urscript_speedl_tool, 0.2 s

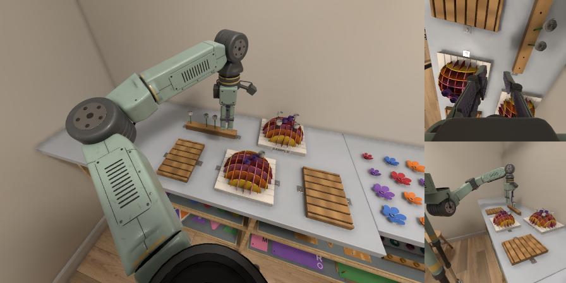R 54 370 485, 2 100 -2, 11 1 99, 33. Base. Camera 515, 0 70 72, 100 0 0

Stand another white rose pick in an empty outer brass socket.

speedl(in_tool([0.113, 0.204, 0.003, 0.00, -0.03, 0.40]), a=5)
rq_move(184)
set_base([0.000, 0.000, 0.00])
